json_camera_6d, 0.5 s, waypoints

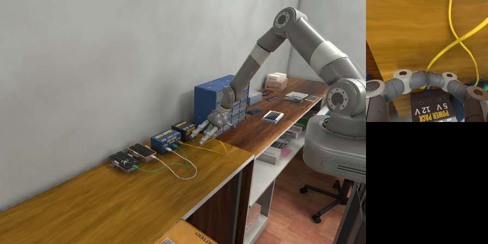R 142 90 1295, -36 83 42, -65 10 -75, 0, tips 0 -11 159, 30 125 157, 0 7 162, -30 126 155. Base. Camera 661, -1 -91 -41
{"arm": {"position": [0.142, 0.090, 1.295], "rotation": [0.668, 0.548, -0.503, -0.650, 0.101, -0.753], "gripper": 0.000, "thumb": [0.000, -0.011, 0.159], "index": [0.030, 0.125, 0.157], "middle": [0.000, 0.007, 0.162], "ring": [-0.030, 0.126, 0.155]}, "base": [0.000, 0.000, 0.000]}

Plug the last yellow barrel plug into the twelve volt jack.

{"arm": {"position": [0.111, 0.081, 1.331], "rotation": [0.648, 0.557, -0.519, -0.668, 0.090, -0.738], "gripper": 0.001, "thumb": [0.000, 0.005, 0.148], "index": [0.030, 0.128, 0.154], "middle": [0.000, -0.019, 0.143], "ring": [-0.030, 0.126, 0.155]}, "base": [0.000, 0.000, 0.000]}
